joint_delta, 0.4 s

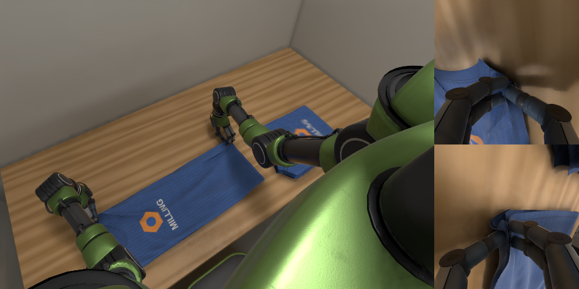R joints 10 31 51 11 -79 156, 565 -304 847, -56 0 -83, -80 -26 54, 1, tips 0 -8 142, 12 10 145, -12 9 145. L joints 12 22 67 15 -76 151, 562 310 846, -39 0 -92, 88 -30 -37, 0, tips 0 5 141, 12 -6 144, -12 -6 144. Torso joints 717. Base. Camera 70 123 1769, 45 -34 -82, -57 -82 3

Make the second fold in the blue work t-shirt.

R503478539509517492499t500521488i500481490m500482491 L500498501501505498500t500480488i500518491m500517492 B500500500
